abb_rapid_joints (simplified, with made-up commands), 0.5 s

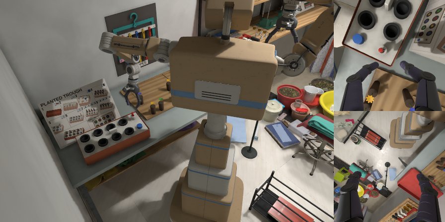R joints 153 33 -113 115 -84 52 74, 292 -251 528, 0 0 -100, 0 100 0, 126, tips 0 -74 146, 0 74 147. L joints 31 97 -78 117 -61 -12 5, 68 537 147, -27 6 -96, 24 97 0, 49, tips 0 33 146, 0 -33 147. Torso joints 660. Base. Camera -975 -89 1127, 70 27 -66, 31 -95 -5
T_ROB_R: MoveAbsJ [152.9,33.1,-112.6,115.0,-83.5,52.2,74.2], v10, fine, tool0;
T_ROB_R: g_MoveTo 126.1;
T_ROB_R: Set_thumb [0.0,-74.4,146.1];
T_ROB_R: Set_index [0.0,73.6,146.7];
T_ROB_L: MoveAbsJ [30.8,97.2,-77.9,117.0,-60.5,-12.5,5.0], v10, fine, tool0;
T_ROB_L: g_MoveTo 49.3;
T_ROB_L: Set_thumb [0.0,33.2,146.2];
T_ROB_L: Set_index [0.0,-32.7,146.7];
Set_torso [660.3];
Set_base [0.0,0.0,0.0];

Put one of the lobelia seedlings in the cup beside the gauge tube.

T_ROB_L: MoveAbsJ [33.6,92.4,-71.9,109.9,-60.8,-12.9,-16.9], v200, fine, tool0;
T_ROB_L: g_MoveTo 49.2;
T_ROB_L: Set_thumb [0.0,32.8,146.1];
T_ROB_L: Set_index [0.0,-32.9,146.7];
Set_base [0.1,0.0,0.0];
